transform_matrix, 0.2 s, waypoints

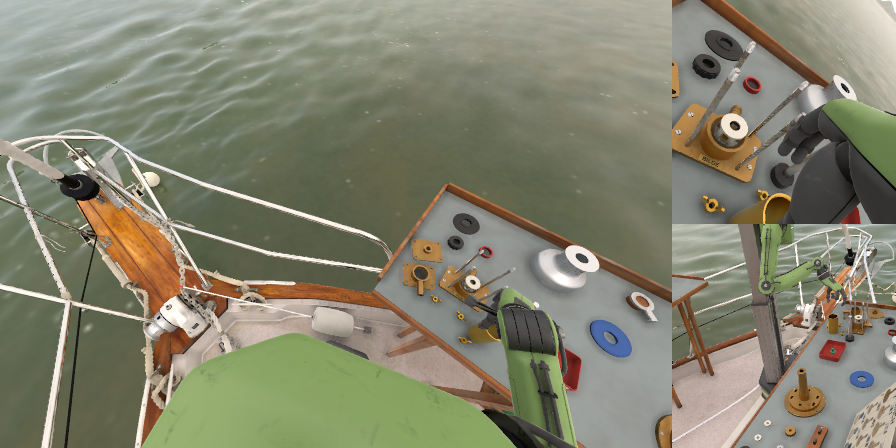R 373 -311 163, -3 -9 -100, 88 -48 1, 72, tips 15 3 124, 24 90 125, 6 91 125, -10 40 66. Base. Camera 116 24 772, 52 19 -83, 34 -94 0
matrix: 0.482 0.875 -0.034 0.373 0.871 -0.483 -0.087 -0.311 -0.092 0.012 -0.996 0.163; gripper: 0.072; thumb: 0.015 0.003 0.124; index: 0.024 0.090 0.125; middle: 0.006 0.091 0.125; ring: -0.010 0.040 0.066
base: 0.000 0.000 0.000

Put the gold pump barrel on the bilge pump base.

matrix: 0.618 0.782 -0.076 0.361 0.776 -0.623 -0.100 -0.354 -0.125 0.003 -0.992 0.146
